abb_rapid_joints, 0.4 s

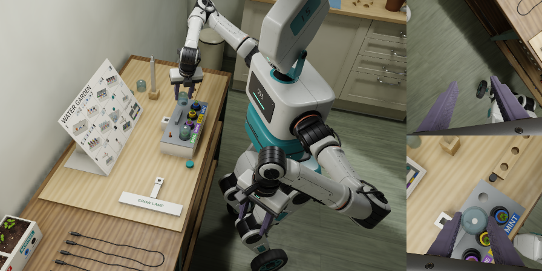R joints 125 51 -115 124 -77 96 -19, 361 -275 178, 0 -27 -96, -100 6 -2, 47. L joints 150 78 -120 103 -72 115 -124, 350 441 292, 0 0 -100, 51 -86 0, 60. Torso joints 328. Base. Camera 684 875 1148, -25 -66 -71, -95 29 6
T_ROB_R: MoveAbsJ [124.7,51.1,-114.5,124.0,-76.6,95.9,-19.2], vmax, fine, tool0;
T_ROB_R: g_MoveTo 47.4;
T_ROB_L: MoveAbsJ [149.9,78.2,-120.3,103.0,-72.0,115.1,-123.8], vmax, fine, tool0;
T_ROB_L: g_MoveTo 60.1;
Set_torso [327.9];
Set_base [0.0,0.0,0.0];

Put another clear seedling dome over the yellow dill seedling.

T_ROB_R: MoveAbsJ [124.4,44.4,-110.2,128.9,-71.3,94.2,-12.0], vmax, fine, tool0;
T_ROB_R: g_MoveTo 45.4;
T_ROB_L: MoveAbsJ [149.8,78.3,-120.3,103.1,-72.0,115.0,-123.7], vmax, fine, tool0;
